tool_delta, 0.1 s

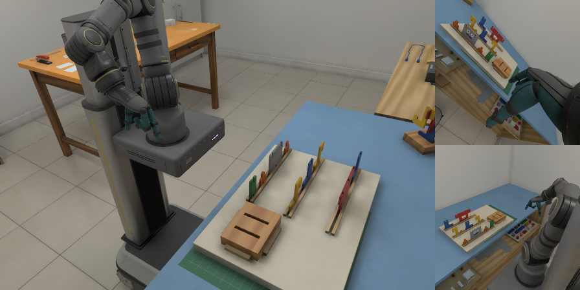R -193 371 611, 0 100 0, 84 0 -54, 61, tips 13 -11 103, 13 89 104, 5 37 65. Base. Camera 586, -3 56 83, 100 5 0

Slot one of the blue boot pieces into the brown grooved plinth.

R507509501500500500489t500508501i500488501m500500498 B500500500
